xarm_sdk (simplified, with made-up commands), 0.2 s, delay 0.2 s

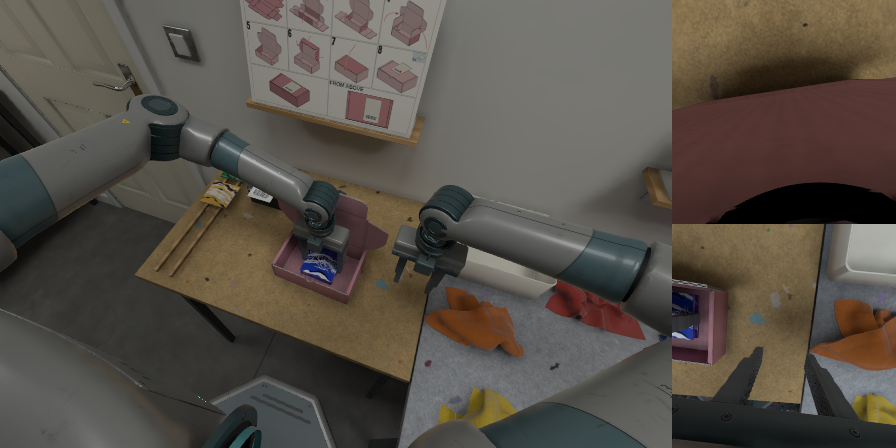R 506 -287 143, 0 0 -100, -6 -100 0, 60. L 538 -49 32, 0 0 -100, -5 -100 0, 94. Base. Camera 163 -218 791, 54 19 -82, 34 -94 1
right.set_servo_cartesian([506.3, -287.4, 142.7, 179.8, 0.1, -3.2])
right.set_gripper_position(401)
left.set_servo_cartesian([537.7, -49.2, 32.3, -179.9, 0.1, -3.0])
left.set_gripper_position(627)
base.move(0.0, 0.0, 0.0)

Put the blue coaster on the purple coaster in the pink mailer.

right.set_servo_cartesian([506.1, -287.9, 142.3, 179.8, 0.1, -3.2])
left.set_servo_cartesian([537.9, -48.6, 23.9, -180.0, 0.2, -3.0])
left.set_gripper_position(732)
base.move(-0.1, 0.0, 0.0)
